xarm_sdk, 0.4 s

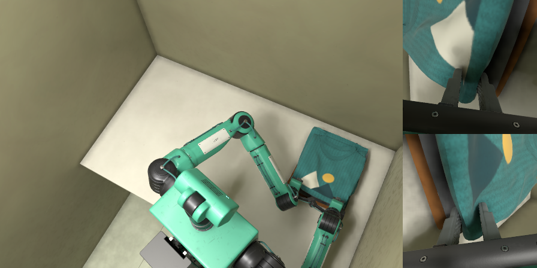R 552 -268 61, 67 15 -73, 70 21 68, 26. L 511 -84 62, 67 17 -73, -70 -19 -69, 24. Base. Camera -40 -313 1792, 23 39 -89, 69 -71 -13
right.set_servo_cartesian([552.4, -268.0, 61.5, 136.7, 2.1, 105.0])
right.set_gripper_position(205)
left.set_servo_cartesian([510.7, -84.0, 62.4, -136.6, -0.3, -75.4])
left.set_gripper_position(182)
base.move(0.0, 0.0, 0.0)

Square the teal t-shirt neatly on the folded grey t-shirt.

right.set_servo_cartesian([552.5, -267.8, 60.9, 136.8, 2.0, 104.5])
right.set_gripper_position(182)
left.set_servo_cartesian([510.5, -84.0, 62.4, -136.6, -0.3, -75.4])
left.set_gripper_position(205)
